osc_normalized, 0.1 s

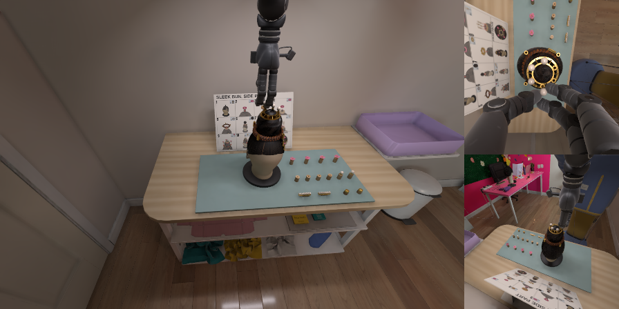R 747 31 376, -6 -1 -100, -96 -26 6, 0, tips 0 -11 175, 15 16 178, -15 2 175. Base. Camera 139 14 657, 73 15 -66, 20 -98 0

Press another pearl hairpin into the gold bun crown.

[0.000, -0.003, -0.013, 0.000, 0.000, 0.000, 1.00, 0.000, 0.000, 0.000, 0.000, 0.000, 0.000, 0.000, 0.000, 0.000, 0.000, 0.000, 0.000]
